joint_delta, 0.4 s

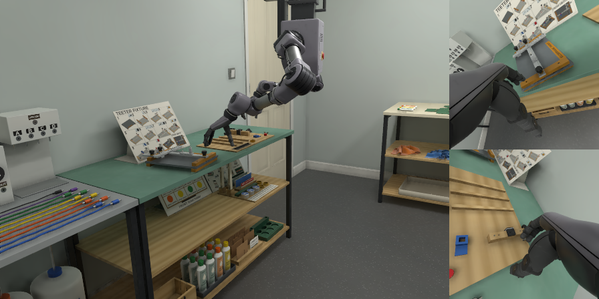R joints -20 46 121 45 -56 -4, 393 -376 120, 0 -1 -100, 90 43 0, 60, tips 15 4 125, 23 79 126, 5 80 126, -11 40 66, -27 38 59. L joints -47 62 130 7 -43 56, 321 390 133, 0 0 -100, -100 0 0, 96, tips 15 12 123, 26 -105 124, 5 -106 125, -16 -106 122, -40 -102 103. Torso joints 638. Base. Camera -253 1921 541, 33 -91 -26, -94 -33 -4

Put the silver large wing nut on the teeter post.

R500645445859507092472t500516500i498487500m500485500r500500499l500499499 L501497501502499496500 B500500500
